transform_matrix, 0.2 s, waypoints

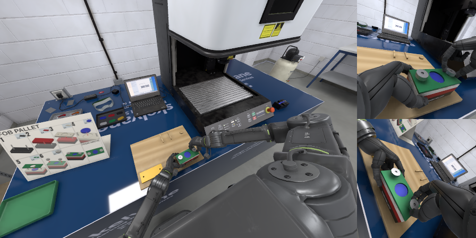R 396 -276 81, 0 0 -100, 88 48 0, 16, tips 10 25 104, 21 54 105, 5 53 105, -8 34 50, -18 33 45. L 389 -182 40, 0 -84 -55, -100 0 0, 52, tips 13 -8 104, 20 -73 105, 5 -72 105, -8 -36 48, -19 -34 43. Base. Head -26 47. Camera 125 -39 723, 61 -30 -73, -44 -90 0
right matrix: -0.475 0.880 -0.001 0.396 0.880 0.475 -0.005 -0.276 -0.004 -0.003 -1.000 0.081; gripper: 0.016; thumb: 0.010 0.025 0.104; index: 0.021 0.054 0.105; middle: 0.005 0.053 0.105; ring: -0.008 0.034 0.050; little: -0.018 0.033 0.045
left matrix: 0.003 -1.000 -0.001 0.389 -0.546 -0.001 -0.838 -0.182 0.838 0.003 -0.546 0.040; gripper: 0.052; thumb: 0.013 -0.008 0.104; index: 0.020 -0.073 0.105; middle: 0.005 -0.072 0.105; ring: -0.008 -0.036 0.048; little: -0.019 -0.034 0.043
base: 0.000 0.000 0.000
head: -0.454 0.821

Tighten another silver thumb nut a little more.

right matrix: -0.352 0.936 -0.003 0.396 0.936 0.352 -0.005 -0.275 -0.003 -0.004 -1.000 0.081; gripper: 0.003; thumb: 0.017 0.032 0.102; index: 0.019 0.050 0.104; middle: 0.006 0.052 0.104; ring: -0.008 0.035 0.048; little: -0.018 0.034 0.043
left matrix: 0.005 -1.000 -0.006 0.389 -0.547 0.003 -0.837 -0.182 0.837 0.007 -0.547 0.040; gripper: 0.037; thumb: 0.015 -0.041 0.096; index: 0.019 -0.055 0.103; middle: 0.005 -0.054 0.101; ring: -0.009 -0.036 0.048; little: -0.019 -0.035 0.042
